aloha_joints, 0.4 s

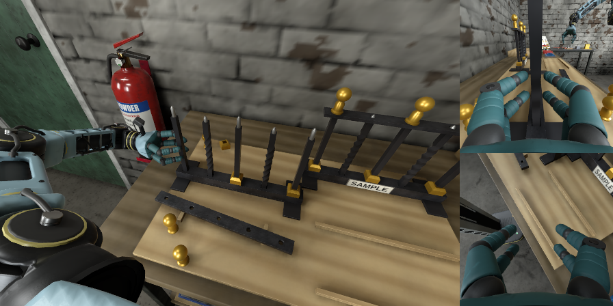R joints 5 142 -26 126 -3 50 169, 358 -284 194, 12 56 -82, 98 -21 0, 59, tips 18 -38 131, 19 37 131, -19 38 131, -19 -38 131. L joints 47 83 -82 65 10 93 146, 417 419 135, 32 -95 0, -95 -32 -1, 22, tips 18 19 131, 19 -20 131, -19 -19 131, -19 18 131. Torso joints 761. Base. Head 34 44. Camera 121 47 552, 60 40 -69, 55 -83 0
[0.817, 1.449, -1.425, 1.128, 0.169, 1.627, 2.547, 0.20, 0.018, 0.019, 0.131, 0.019, -0.020, 0.131, -0.019, -0.019, 0.131, -0.019, 0.018, 0.131, 0.091, 2.480, -0.448, 2.200, -0.050, 0.872, 2.947, 0.53, 0.018, -0.038, 0.131, 0.019, 0.037, 0.131, -0.019, 0.038, 0.131, -0.019, -0.038, 0.131, 0.761, 0.000, 0.000, 0.000, 0.587, 0.761]

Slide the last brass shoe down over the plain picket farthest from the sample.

[0.805, 1.487, -1.426, 1.018, 0.151, 1.724, 2.574, 0.53, 0.018, 0.038, 0.131, 0.019, -0.038, 0.131, -0.019, -0.037, 0.131, -0.019, 0.037, 0.131, 0.093, 2.481, -0.449, 2.201, -0.050, 0.872, 2.946, 0.53, 0.019, -0.038, 0.131, 0.019, 0.038, 0.131, -0.019, 0.038, 0.131, -0.019, -0.038, 0.131, 0.761, 0.000, 0.000, 0.000, 0.587, 0.761]
